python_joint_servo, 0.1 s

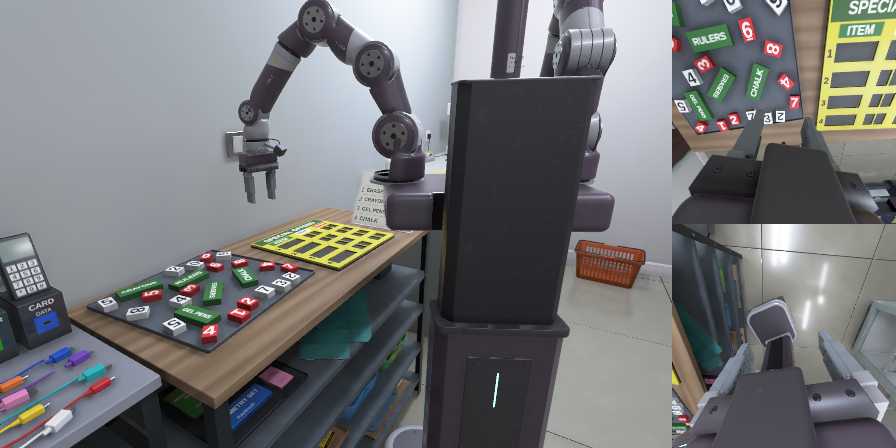R joints 10 -6 29 129 0 28 2, 292 -230 240, 0 0 -100, -21 -98 0, 94. L joints 76 19 22 101 0 38 -30, 149 553 227, 0 -1 -100, 73 -68 1, 54. Torso joints 824. Base. Camera -842 252 457, 95 9 -30, 9 -100 -2
right.servo_j([0.180, -0.100, 0.512, 2.248, 0.002, 0.481, 0.034])
right.gripper.move(0.094)
left.servo_j([1.333, 0.332, 0.387, 1.764, 0.005, 0.666, -0.520])
left.gripper.move(0.054)
torso.move(0.824)
base.move(0.000, 0.000, 0.000)

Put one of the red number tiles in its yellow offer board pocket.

right.servo_j([0.180, -0.100, 0.512, 2.248, 0.000, 0.481, 0.037])
left.servo_j([1.331, 0.515, 0.390, 1.610, 0.005, 0.630, -0.536])
